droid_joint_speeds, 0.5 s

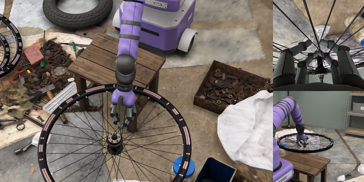R joints -18 70 0 63 1 22 -83, 762 221 302, 41 13 -90, -18 98 6, 19, tips 18 -24 145, 18 11 145, -18 5 148, -18 -5 148. Torso joints 80. Camera 1552 693 1642, -56 -29 -78, -46 89 0

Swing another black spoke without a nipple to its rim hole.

[-0.02, -0.02, -0.01, -0.02, 0.00, 0.04, 0.02, 0.85, 0.000, -0.003, -0.001, 0.000, 0.007, 0.002, 0.000, 0.029, 0.014, 0.000, -0.029, 0.014, 0.000]
